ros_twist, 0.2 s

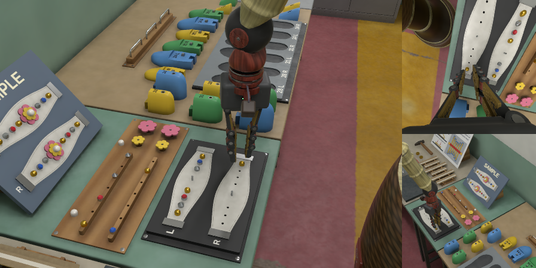R 447 -181 61, 1 -4 -100, 96 27 -1, 21. Camera 362 523 651, 19 -77 -62, -97 -23 0

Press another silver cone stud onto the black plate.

twist: {linear: {x: 0.116, y: 0.017, z: 0.021}, angular: {x: 0.02, y: 0.01, z: 0.00}}
gripper: {position: 0.021}
